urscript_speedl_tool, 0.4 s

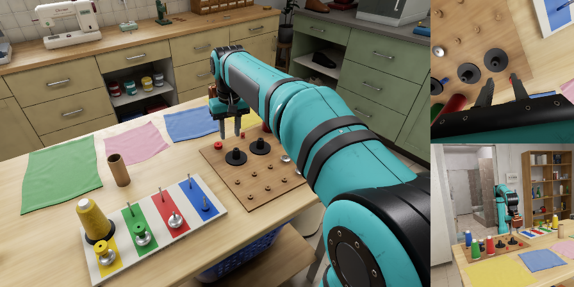R 19 483 648, -1 100 -1, -96 -1 -28, 37. Camera 579, -3 63 78, 100 6 0

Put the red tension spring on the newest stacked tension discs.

speedl(in_tool([-0.118, -0.120, 0.050, 0.00, 0.00, 0.00]), a=5)
rq_move(170)
